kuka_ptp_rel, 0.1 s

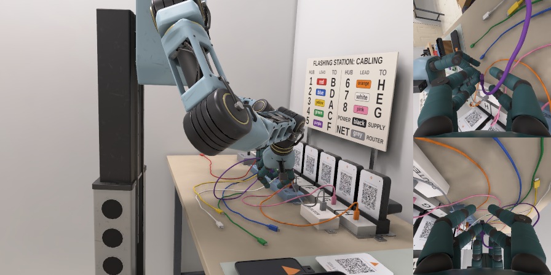R joints 19 41 -58 114 58 -59 -128, 335 -25 114, 0 57 -82, -100 0 0, 19, tips 19 -18 131, 19 18 131, -19 7 128, -19 -7 128. L joints 10 45 -48 116 72 -52 -51, 326 26 138, -1 -74 -68, -1 68 -74, 24, tips 19 20 131, 19 -20 131, -19 -19 131, -19 20 131. Torso joints 841. Base. Camera 148 -995 407, -1 98 -18, 100 2 3

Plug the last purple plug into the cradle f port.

R: GRIP(19.1)
L: PTP_REL {A1 -0.28, A2 -0.13, A3 -0.26, A4 0.18, A5 -0.61, A6 0.23, A7 0.32}
L: GRIP(14.6)
L: SET_thumb({thumb_x 0.0, thumb_y -1.4, thumb_z 0.0})
L: SET_index({index_x 0.0, index_y 1.1, index_z 0.0})
L: SET_middle({middle_x 0.0, middle_y 1.5, middle_z 0.0})
L: SET_ring({ring_x 0.0, ring_y -1.3, ring_z 0.0})
